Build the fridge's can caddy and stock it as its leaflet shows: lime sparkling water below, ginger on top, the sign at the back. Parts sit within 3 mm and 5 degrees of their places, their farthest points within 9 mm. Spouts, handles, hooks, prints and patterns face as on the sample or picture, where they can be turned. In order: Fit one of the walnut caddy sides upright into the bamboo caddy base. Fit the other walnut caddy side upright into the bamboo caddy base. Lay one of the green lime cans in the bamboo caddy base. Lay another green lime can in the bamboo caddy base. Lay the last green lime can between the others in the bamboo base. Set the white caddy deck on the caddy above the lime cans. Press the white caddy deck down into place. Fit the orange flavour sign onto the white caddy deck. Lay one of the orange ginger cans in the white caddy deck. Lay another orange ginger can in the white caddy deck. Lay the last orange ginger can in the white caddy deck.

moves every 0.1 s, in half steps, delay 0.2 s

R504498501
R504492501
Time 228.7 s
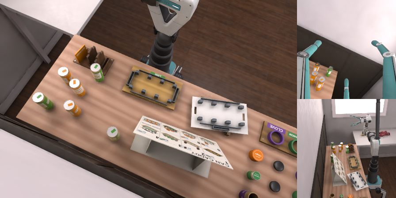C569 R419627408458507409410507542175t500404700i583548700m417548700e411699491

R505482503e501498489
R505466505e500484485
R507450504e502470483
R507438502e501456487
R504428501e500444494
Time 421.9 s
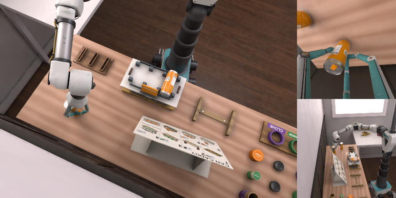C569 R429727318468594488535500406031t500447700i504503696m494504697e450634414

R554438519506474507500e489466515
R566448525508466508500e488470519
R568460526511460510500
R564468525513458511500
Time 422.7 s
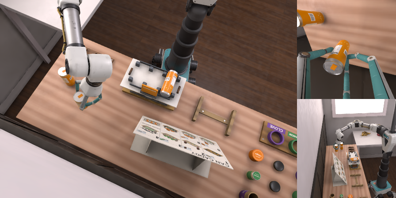C569 R446713325464592484567513427031t500447700i504504696m494504697e447626420

R548476525513456509500
R546476526513458511500
R547476523511456512500
R545476524511456512500
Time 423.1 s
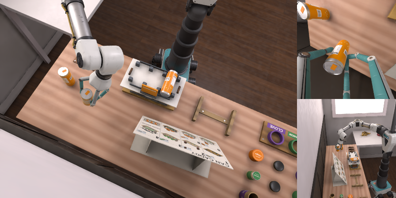C569 R455709329464591480584523452031t500447700i504504696m494504697e446624423

R546476526511456512500
R544474526511458510500e495486514
R544474526511458510500e495484514
R544474526511456510500
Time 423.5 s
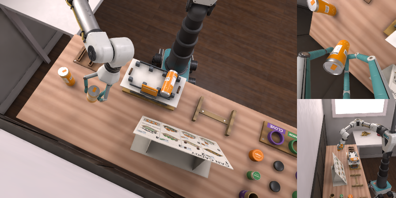C569 R462705333464590476592531477031t500447700i504504696m494504697e445623425

R542476527511456512500
R542476527511456512500
R539474525511458512500
R539474525511456512500
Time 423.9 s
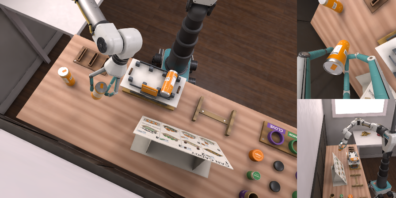C569 R469702337465589472593538504031t500447700i504504696m494504697e444620428

R540474527511456512500
R537474526511456510500
R537474526511458510500
R535474524511458512500e496486516
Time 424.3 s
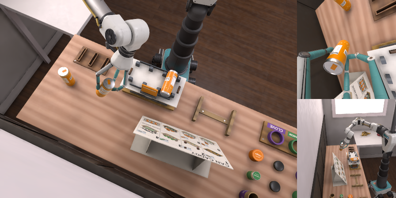C569 R476698341467589469585542531031t500447700i504504696m494504697e443619430

R535474526511456512500
R535472524511456512500
R535472524511456510500
R534472522511456510500
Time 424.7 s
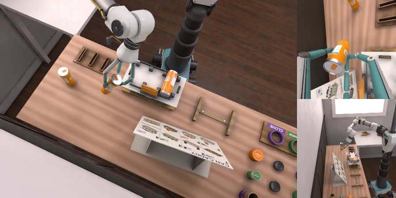C569 R481694345470589466571545554031t500447700i504504696m494504697e443617432

R534472522511456512500
R532472521511458512500
R532472521511458512500
R532472521509458510500
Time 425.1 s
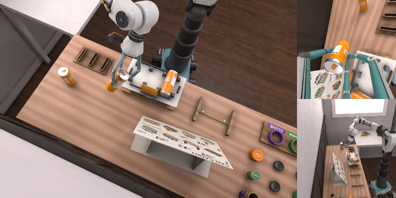C569 R486690347473590465554544572031t500447700i504504696m494504697e442615433

R532472521509456510500
R532470521511456510500e498488515
R529470517511456512500e497486513
R531470517511456512500e497490511
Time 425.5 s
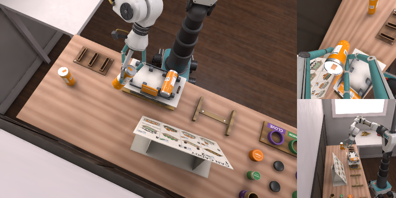C569 R492686351477590464530542586031t500447700i504504696m494504697e442614435

R531470517509456510500e499494511
R531470517511456510500e500490508
R531470515511458510500
R530470513511458510500
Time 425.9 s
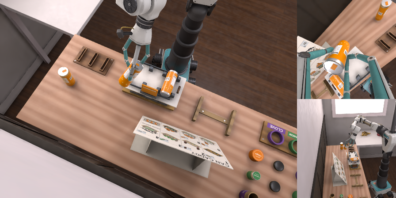C569 R497682353481591464504537593031t500447700i504504696m494504697e442611435

R532470513509456510500
R532470513509456512500
R532470513509456512500
R532470511511456512500
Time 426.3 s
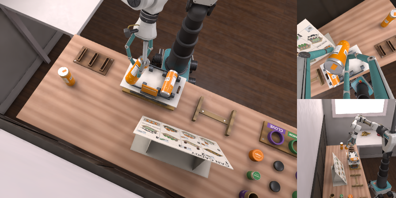C569 R502677355484592465477531592031t500447700i504504696m494504697e443609434

R532470511511456510500
R533472510511456510500
R535474510511458510500
R537476509511458510500e509484487
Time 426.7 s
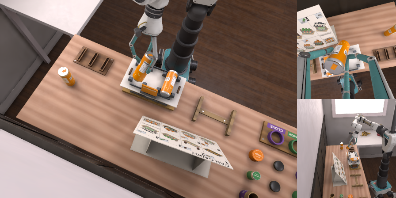C569 R507673357487594468451522584031t500447700i504504696m494504697e445607431

R537482509509458510500e509486487
R537488507509456510500e509486487
R533504508511456510500
R528520503511456510500
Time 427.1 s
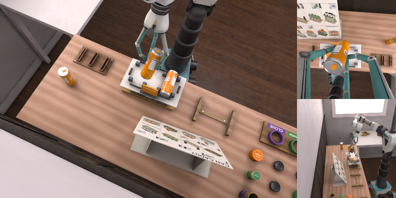C569 R513670359489595470430514570031t500447700i504504696m494504697e447603427

R516540500511456510500
R507554496509458510500
R500566494508464508500
R499574496506470507500
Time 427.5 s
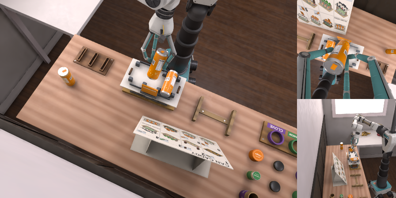C569 R516676359490596474413505549031t500447700i504504696m494504697e448605423

R500566498503480505500
R502550500
R502526501500496500500
R505510503
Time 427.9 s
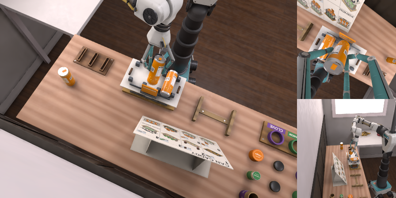C569 R516689358490597476407500537031t500447700i504504696m494504697e448610421

hold
R503496503
hold
R502498501
R504510501e499498504
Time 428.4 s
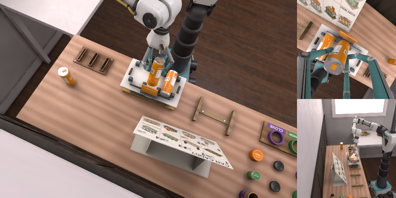C569 R516690358491597476407500536031t500447700i504504696m494504697e448611421

R504522501e502506500
R504532501
R505538503
R506538507502500500500
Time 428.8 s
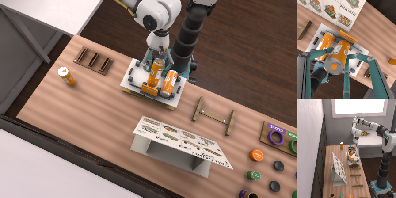C569 R516694358491597476407500537031t500447700i504504696m494504697e448611420

R507536511504500499500
R511530520511500495500
R514526532518500491500
R516524537524500490500
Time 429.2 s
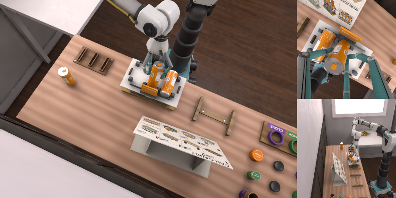C569 R517701359491597479407500537031t500447700i504504696m494504697e449614419

R515524535526500489500
R513522526522500490500
R508514515515500494500
R499506496
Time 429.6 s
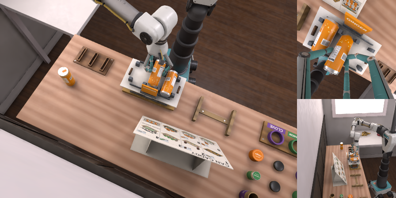C569 R519706366497600493407500537031t500447700i503503696m494504697e449617418

R492498475504500499500
R486494460t500504500e503498495
R485494456t500506499e503496495
R490504469503500497500t500508499
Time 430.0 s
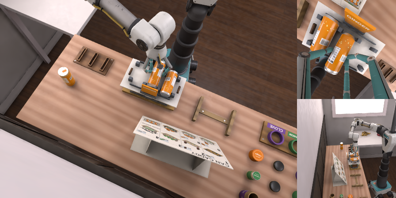C569 R518707363499600497407500537031t500446700i503503696m494504697e449618417

R497512486507500496500t500510499
R502522500511500495500t500512499
R503524505511500495500
R504518507510500498500t500511500
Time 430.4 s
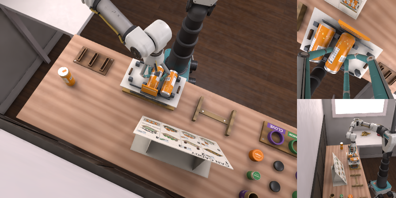C569 R517709359501600501407500536031t500446699i503503696m494504697e450619415

R504508507t500510500
R504502507t500509500
R504502507
hold
